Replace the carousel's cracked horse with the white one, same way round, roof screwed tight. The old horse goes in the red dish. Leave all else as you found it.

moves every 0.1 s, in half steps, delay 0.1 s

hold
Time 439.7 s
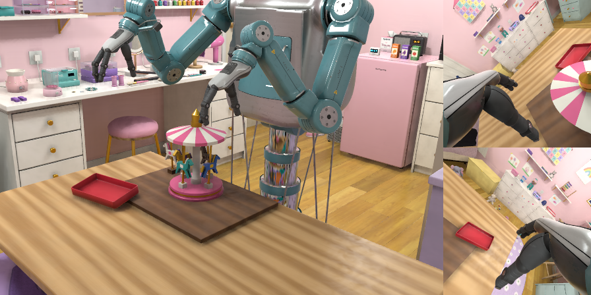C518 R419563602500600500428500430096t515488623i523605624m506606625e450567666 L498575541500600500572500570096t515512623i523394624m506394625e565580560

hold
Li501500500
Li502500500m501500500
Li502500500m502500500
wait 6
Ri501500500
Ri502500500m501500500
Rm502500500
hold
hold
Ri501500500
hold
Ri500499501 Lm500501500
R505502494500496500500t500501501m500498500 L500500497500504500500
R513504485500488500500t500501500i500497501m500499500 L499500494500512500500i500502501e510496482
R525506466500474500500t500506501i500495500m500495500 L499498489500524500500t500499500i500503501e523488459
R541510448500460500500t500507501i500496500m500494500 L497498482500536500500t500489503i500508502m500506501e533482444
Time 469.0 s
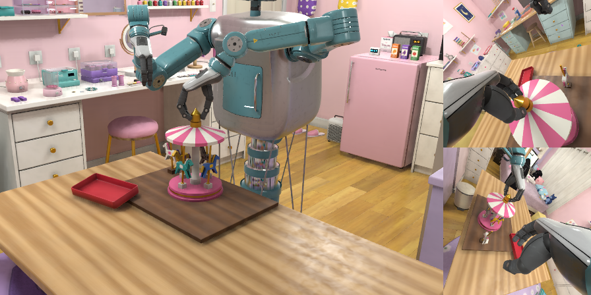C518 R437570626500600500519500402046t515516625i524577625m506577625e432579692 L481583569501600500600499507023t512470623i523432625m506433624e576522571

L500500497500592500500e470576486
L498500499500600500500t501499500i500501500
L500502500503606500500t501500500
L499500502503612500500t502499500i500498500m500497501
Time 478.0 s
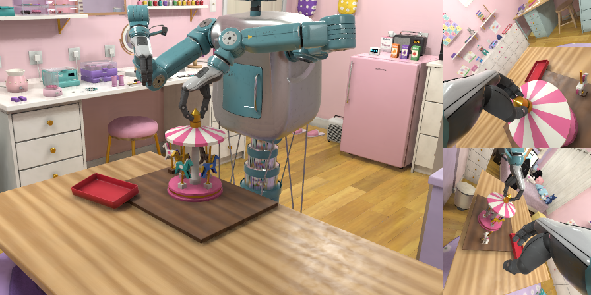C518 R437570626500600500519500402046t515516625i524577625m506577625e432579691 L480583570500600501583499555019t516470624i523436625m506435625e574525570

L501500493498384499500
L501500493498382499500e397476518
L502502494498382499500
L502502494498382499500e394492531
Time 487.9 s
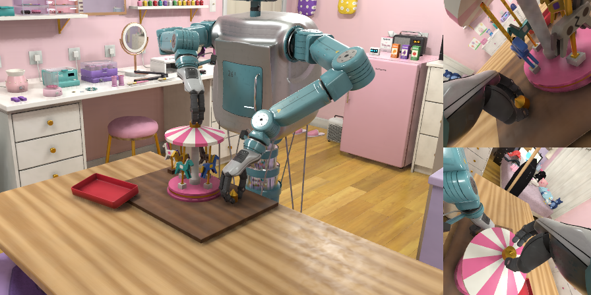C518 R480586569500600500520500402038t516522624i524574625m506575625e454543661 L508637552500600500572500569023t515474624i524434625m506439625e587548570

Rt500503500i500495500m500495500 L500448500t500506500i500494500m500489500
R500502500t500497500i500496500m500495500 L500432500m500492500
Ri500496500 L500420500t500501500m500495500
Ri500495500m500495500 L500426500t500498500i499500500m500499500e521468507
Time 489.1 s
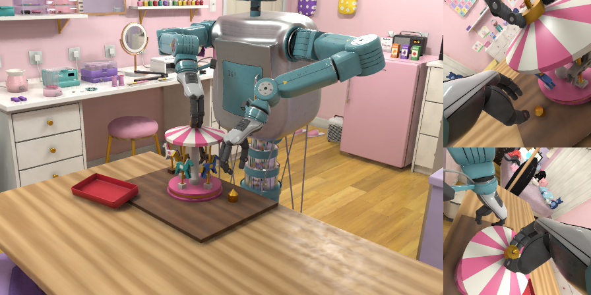C518 R480588569500600500520500402027t515520624i524562626m506561626e454543661 L508615552500600500572500569035t515478624i524428625m506428625e594540572

R500498500t502523495i498489496m499490495
R500490500
R502478501t502523494i498487496m499489495
R502458501e500466500
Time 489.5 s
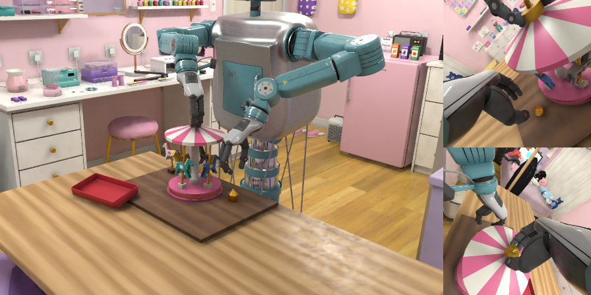C518 R480587569500600500520500402023t515523624i523561625m506560625e454543661 L508615553500600500572500569035t515478624i524428625m506428625e594540572

R500440500e503454503 L500498500
R500428500m500489496e508454499 L499490504498498499500
R496428502e507458504 L494480511495498496500t500499500i500501500m500501500
R475440508e492460509 L488464521490500490500t500495500i500503500m500502500
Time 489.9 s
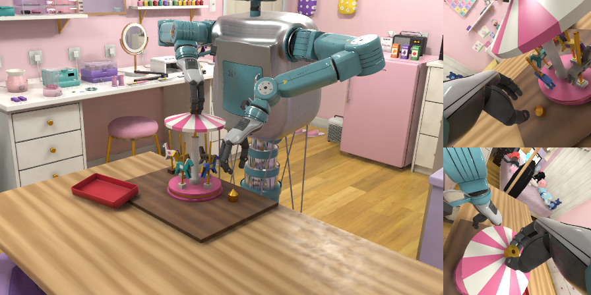C518 R480576569500600500520500402022t515523624i524561625m506560625e454535661 L508614553501600500572500570035t515478624i524428625m506428625e594539572

R452454517e472466518 L483446530486498483500t500499500i500502500
R421474526e449482530 L478430539481498479500t500498500i500502500
R404490532 L474420544479498478500t501491499i500505499m500505499
R393498536 L472420547478498477500t500499500i500501500m500501500
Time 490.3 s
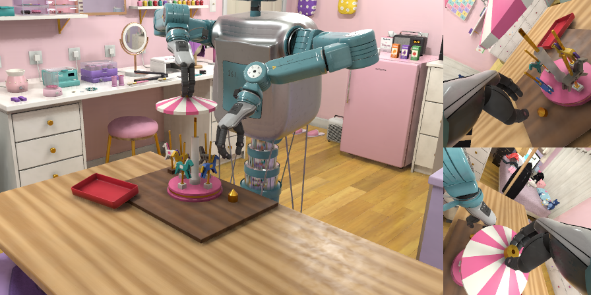C518 R471567572500600500520500402022t515523624i524561625m507560625e449529665 L506604558511599490571500571031t515476624i524431625m506430625e588534570

R393498539 L470428548476496475500t500493499i500504499m500504499
R391498537 L464444550476496475500t499504501i500499501m500499501e392440504
R393498536 L456464550479496475500
R393498536 L451486550481496476500t500504501m500499501
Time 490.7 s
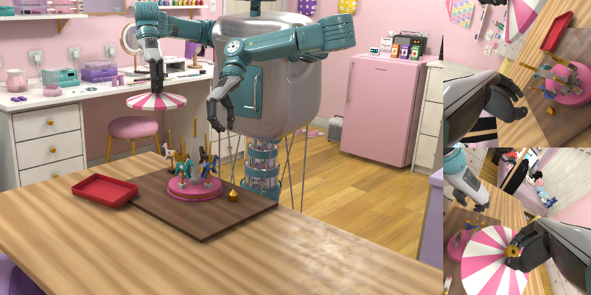C518 R449566580500600500520500402022t515523624i524561625m507560625e437531673 L500589567527593474569500572022t516470623i524434625m506433625e570524570

R394500537 L445504551481498479500t500501500m500501500
R395498535 L449510546483498483500
R399498534 L458512538486498486500
R424498526 L471508525490500490500e436502527
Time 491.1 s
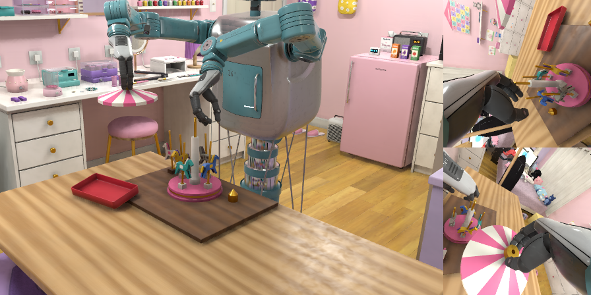C518 R427566588500600500520500402022t515523624i524561625m507560625e430533680 L490588577541583463568500574027t515474624i524432626m506433625e545520575

R449498518 L483506514495500493500e462500518
R474498510 L492502506e482500509
R487498503 L497502503e493498505
R497500500 L499500502500500500500e495500503
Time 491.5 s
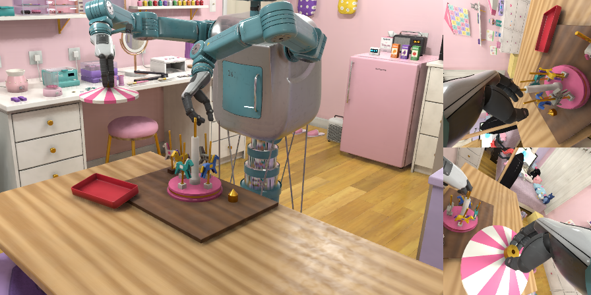C518 R415566592500600500520500402022t515523624i524561625m507560625e429533681 L486589581545579459567500574026t515474624i524432626m506433625e535520579

hold
L500500500
hold
hold
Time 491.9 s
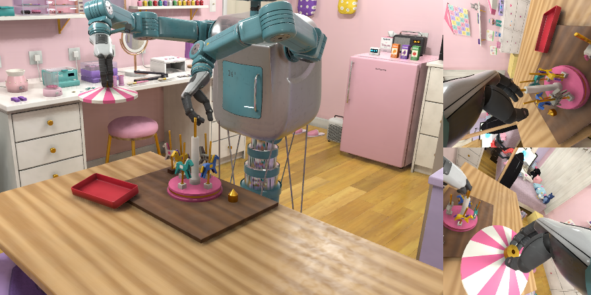C518 R414566592500600500520500402022t515523624i524561625m507560625e429533681 L486589581545579459567500574026t515474624i524432626m506433625e535520580

L500516500
L500534500
L500556500
L500572500
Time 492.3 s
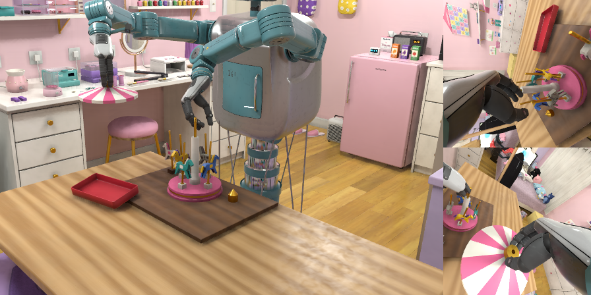C518 R414566592500600500520500402022t515523624i524561625m507560625e429533681 L486593581546579459567500574026t515474624i524432626m506433625e534522580

L500580503498500499500e473548504
Re499494502 L500580503e476546506
L500570500e479542506
L500556500e485534506
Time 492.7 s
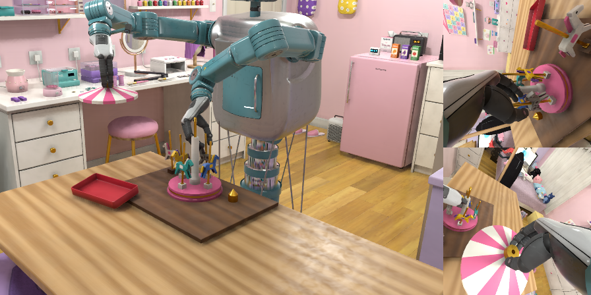C518 R414566592500600500520500402022t515523624i524561625m507560625e429533681 L486610581546578459567500574026t515474624i524432626m506433625e529532580

L500540500
L500524500t500498500i500504499m500502500
L500512500t500496500i500507499m500505500
Lt500496500i500506500
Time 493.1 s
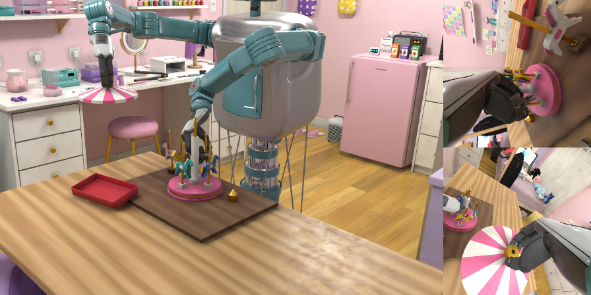C518 R414566592500600500520500402022t515523624i524561625m507560625e429532681 L486617581546578459567500574024t515473624i524435625m506434625e527537581

Lt500496500i500504500m500505500
Lt500496500i500504500m500505500
Li500505500m500505500
Lt500501500i500505500m500505500
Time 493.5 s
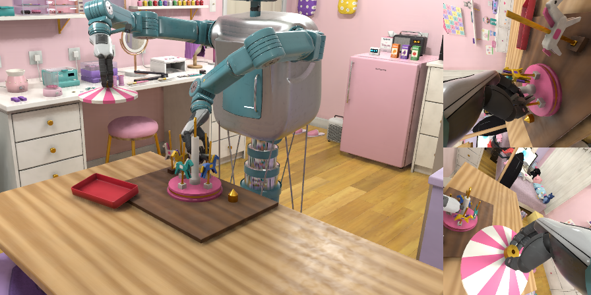C518 R414566592500600500520500402022t515523624i524561625m507560625e429532681 L486617581546579459567500574013t515469624i524440625m506441625e527538581

Lt500496499i500501499m500501499
Lt501489497i499502498m500502498
Lt501482495i499504498m500504497
L500496500i499506498m500506497
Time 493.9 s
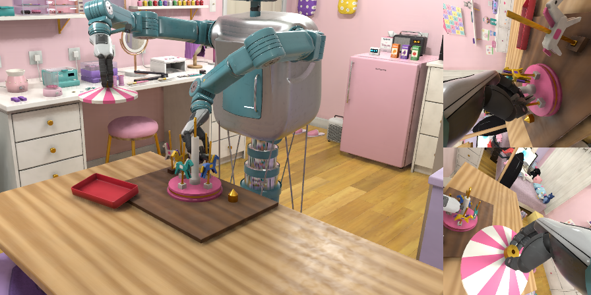C518 R414566592500600500520500402022t515523624i524561625m507560625e429532681 L486617581546579459567500574011t516467624i524441625m506441625e527538581

L502488501i499508498m499508497
L500476503
L501466506
L507466519i498508497
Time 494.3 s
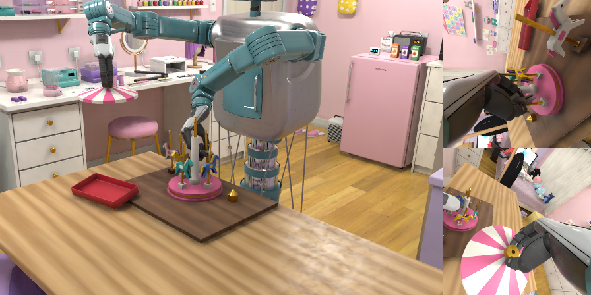C518 R414566592500600500520500402022t515523624i524561625m507560625e429532681 L486614582546579459567500574010t515467624i524441625m506442625e528536580

L519470537
Rt502524493i498488496m499491496 L528476551500498500500
L534480559e485486511
L539472553505490507500e498474506
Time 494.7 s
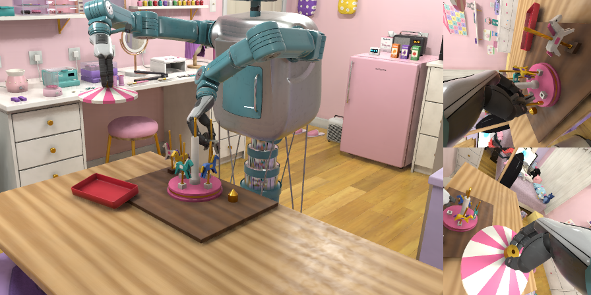C518 R414566592500600500520500402022t515523624i524561625m506560625e429532681 L490608590546579459567500575010t515467624i523442625m506442625e528533581

L546454533511476515500e529466487
L553436508521464522500e567466470
L559426492525456529500e598466459
L563428474526452532500e628468455
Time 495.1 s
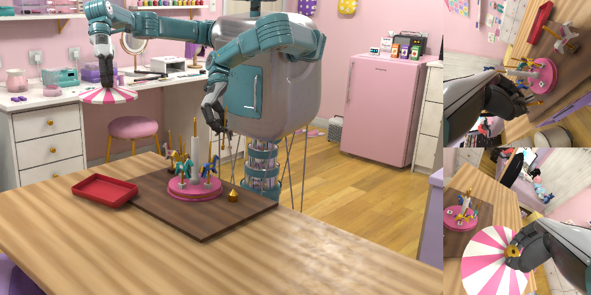C518 R414566592500600500520500402022t515523624i524561625m506560625e429532681 L500598596541588475552499585010t515467624i523442625m506442625e533527579

L568444455524454528500
L575466432522460526500
L580488410519464524500
L581500399518466522500
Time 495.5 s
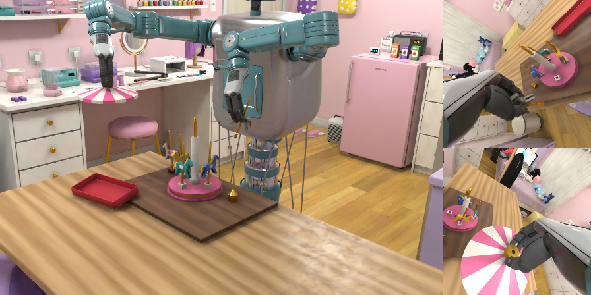C518 R414566592500600500520500402022t515523624i524561625m506560625e429532681 L514588586525597502525491596010t515467624i523442625m506442625e563524570

L581504396517466520500
L583502397516468521500
L584504395516468521500
L584506395516468521500
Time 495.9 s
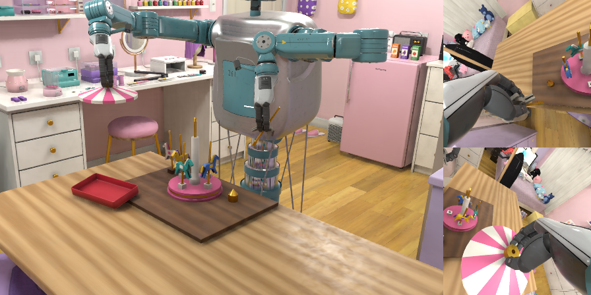C518 R414566592500600500520500402022t515523624i524561625m506560625e429532681 L530589565508598519504481598010t515467624i523442625m506442625e597533573

L583504397516468521500
L583504397516468521500
L584504398516468521500
L584506398516468521500
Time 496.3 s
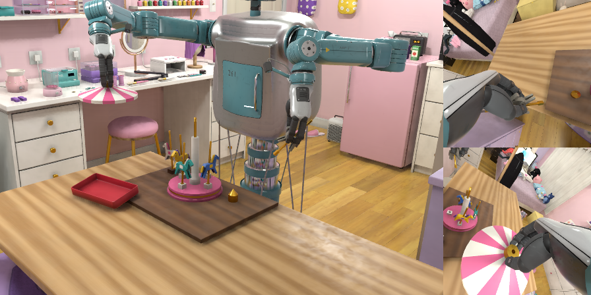C518 R414566592500600500520500402022t515523624i524561625m506560625e429532681 L546590543487594532485467593010t515467624i523442625m506442625e614540582

L583506400515468520500
L581506399515466520500
L580506400516466521500
L570504412513472519500
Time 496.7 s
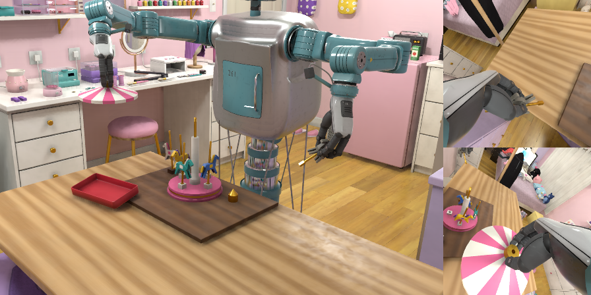C518 R414566592500600500520500402022t515523624i524561625m506560625e429532681 L563591522465586537471452583010t515467624i523442625m506442625e617541584

L551504438507480514500
L529502465504488508500
L512500482
L505500491500498500500
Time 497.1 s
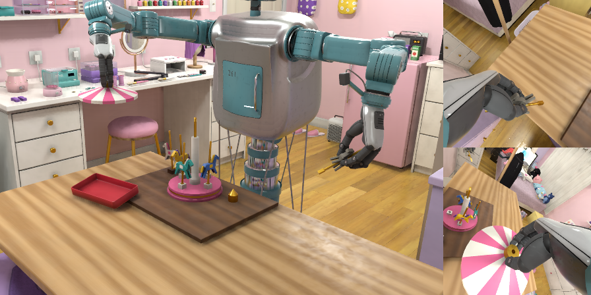C518 R414566592500600500520500402022t515523624i524561625m506560625e429532681 L572591511453580537465444575010t515467624i523442625m506442625e612540580

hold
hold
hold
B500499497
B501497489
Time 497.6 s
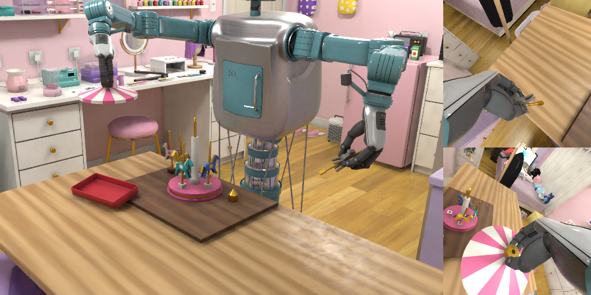C518 R414566592500600500520500402022t515523624i524561625m506560625e429532681 L572591510453580537465444575010t515467624i523442625m506442625e611540580

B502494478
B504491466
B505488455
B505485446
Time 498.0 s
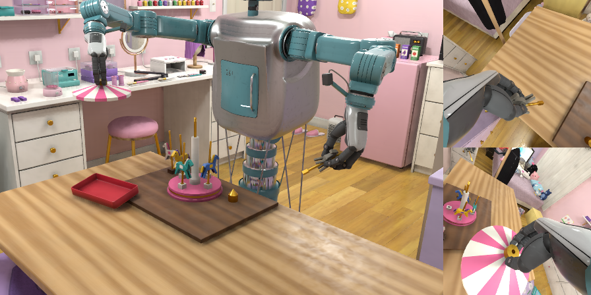C518 R406566601500600500514500401022t515523624i524561625m506560625e426532689 L558591509455580540470444577010t515467624i523442625m506442625e601540577

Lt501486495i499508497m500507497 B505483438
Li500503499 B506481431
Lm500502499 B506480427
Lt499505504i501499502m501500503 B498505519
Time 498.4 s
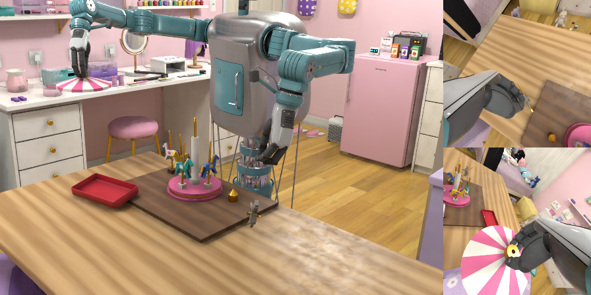C518 R383566632500600500495500400022t515523624i524561626m506560625e419532714 L516591513463580548484444582000t516456621i523447623m506448623e571540572

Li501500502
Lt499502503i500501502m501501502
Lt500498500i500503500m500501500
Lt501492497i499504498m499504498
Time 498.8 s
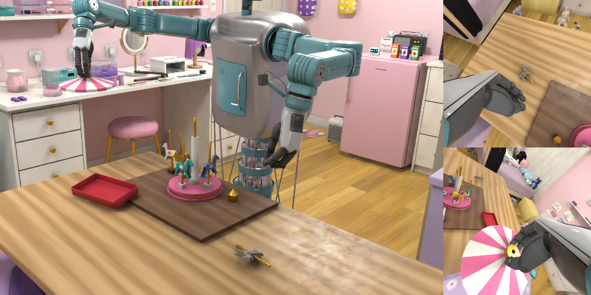C518 R392564621499600501500501400022t515524624i524561626m506560625e420532708 L529594509460579547481443580000t515461625i524446626m507448626e578540572

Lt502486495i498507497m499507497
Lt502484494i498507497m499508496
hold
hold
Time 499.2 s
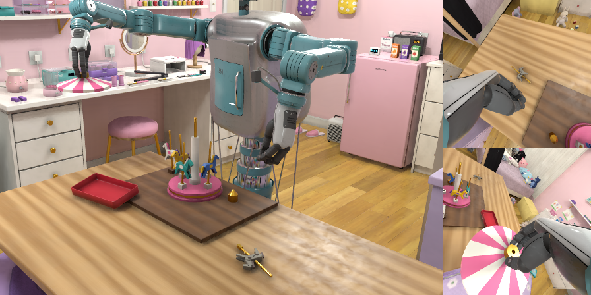C518 R388565625500600500499500400022t515524624i524561626m506560625e420532709 L524592511461580546482444581000t515456623i523449625m506450625e576540572

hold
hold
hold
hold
